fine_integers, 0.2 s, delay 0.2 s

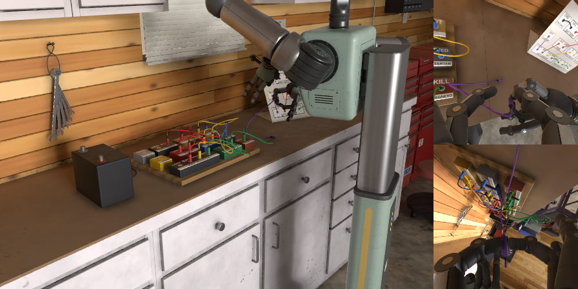R 362 -269 190, 46 78 -42, -83 21 -52, 6, tips 0 -14 129, 23 78 145, 0 10 129, -23 77 145. L 399 -224 276, 35 -57 -74, -40 -81 43, 25, tips 0 22 145, 23 -103 129, 0 -21 147, -23 -102 129. Base. Camera -320 1440 658, 47 -82 -33, -87 -49 -2
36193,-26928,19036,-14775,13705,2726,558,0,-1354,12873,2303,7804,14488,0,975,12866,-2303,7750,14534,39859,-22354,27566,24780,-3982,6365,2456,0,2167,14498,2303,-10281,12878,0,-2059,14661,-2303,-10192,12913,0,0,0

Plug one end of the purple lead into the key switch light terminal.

36223,-26957,19050,-14776,13711,2739,0,0,-652,12405,2303,7773,14502,0,-234,12107,-2303,7776,14518,37806,-24323,26192,24657,-4774,6132,2427,0,2219,14499,2303,-10275,12885,0,-2075,14685,-2303,-10181,12924,-4,-10,-3
